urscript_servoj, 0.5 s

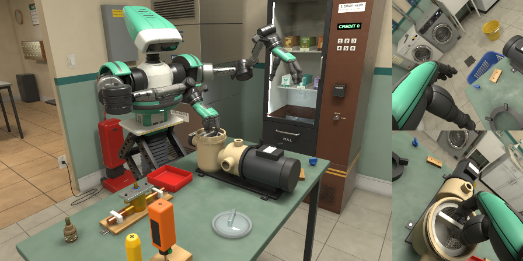R joints 96 29 -92 128 -130 90 -88, 390 23 170, 3 0 -100, 99 14 3, 11, tips 15 33 124, 22 59 125, 5 59 125, -10 43 56, -22 42 50. L joints 88 58 -48 97 69 -95 29, 543 307 368, 0 0 -100, -100 0 0, 96, tips 15 12 123, 21 -106 124, 4 -106 125, -13 -107 122, -28 -104 102. Torso joints 271. Base. Camera 1170 -755 573, -70 63 -33, 67 74 -4
servoj([1.6677, 0.4989, -1.6027, 2.2401, -2.2688, 1.5707, -1.5363]) # right
rq_move(226) # right
set_thumb([0.015, 0.033, 0.124]) # right
set_index([0.022, 0.059, 0.125]) # right
set_middle([0.005, 0.059, 0.125]) # right
set_ring([-0.010, 0.043, 0.056]) # right
set_little([-0.022, 0.042, 0.050]) # right
servoj([1.5395, 1.0197, -0.8319, 1.6934, 1.2049, -1.6582, 0.5139]) # left
rq_move(0) # left
set_thumb([0.015, 0.012, 0.123]) # left
set_index([0.021, -0.106, 0.124]) # left
set_middle([0.004, -0.106, 0.125]) # left
set_ring([-0.013, -0.107, 0.122]) # left
set_little([-0.028, -0.104, 0.102]) # left
set_torso([0.271])
set_base([0.000, 0.000, 0.0000])

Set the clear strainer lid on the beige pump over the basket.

servoj([1.7470, 0.4959, -1.4923, 2.2298, -2.1245, 1.6270, -1.5839]) # right
rq_move(190) # right
set_thumb([0.015, 0.027, 0.124]) # right
set_index([0.023, 0.066, 0.125]) # right
set_middle([0.006, 0.066, 0.125]) # right
set_ring([-0.010, 0.042, 0.063]) # right
set_little([-0.021, 0.038, 0.057]) # right
